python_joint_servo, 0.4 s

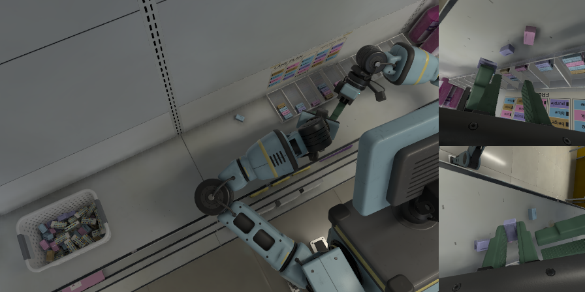R joints 115 38 -81 98 -49 77 33, 436 -62 1073, -37 60 -71, -29 65 70, 16. L joints 114 31 -73 123 -107 71 -133, 452 -12 1098, 39 -54 -75, 75 65 -8, 31. Torso joints 430. Base. Camera 177 485 2136, 30 -16 -94, -44 -90 1
right.servo_j([2.003, 0.671, -1.421, 1.718, -0.849, 1.341, 0.569])
right.gripper.move(0.016)
left.servo_j([1.993, 0.540, -1.278, 2.139, -1.859, 1.240, -2.324])
left.gripper.move(0.031)
torso.move(0.430)
base.move(0.000, 0.000, 0.000)

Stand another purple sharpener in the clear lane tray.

right.servo_j([1.945, 0.656, -1.377, 1.670, -0.803, 1.341, 0.442])
right.gripper.move(0.012)
left.servo_j([1.952, 0.574, -1.272, 2.278, -1.998, 1.138, -2.387])
